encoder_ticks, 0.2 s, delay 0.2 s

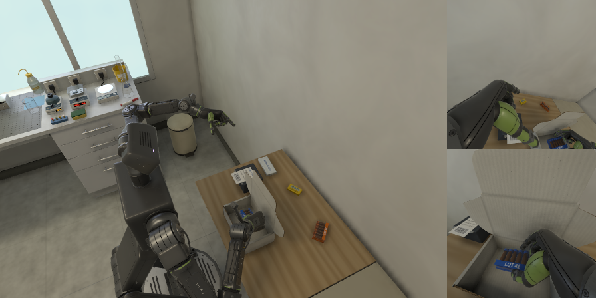R joints 17 54 -29 134 44 -61 69, 405 -130 969, 2 58 -82, 100 -3 0, 30, tips 14 16 124, 15 79 125, 6 45 62, -10 43 56, -22 42 51. L joints 19 86 -7 120 116 -35 51, 443 233 1198, 8 -90 -42, -100 -9 1, 71, tips 15 12 123, 15 -104 124, 6 -44 74, -10 -40 66, -22 -39 59. Torso joints 461. Base. Camera 78 -734 2106, 24 66 -71, 92 -40 -5
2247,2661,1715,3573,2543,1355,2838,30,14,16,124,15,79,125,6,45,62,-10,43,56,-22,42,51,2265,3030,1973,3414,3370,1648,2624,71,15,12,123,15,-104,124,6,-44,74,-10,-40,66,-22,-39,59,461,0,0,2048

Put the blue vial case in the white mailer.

2194,2589,1649,3494,2436,1432,2794,16,16,45,117,19,51,119,6,45,62,-10,44,56,-21,42,51,2264,3030,1974,3414,3371,1648,2623,71,15,12,123,15,-106,124,6,-44,74,-10,-40,66,-21,-39,59,461,0,0,2048
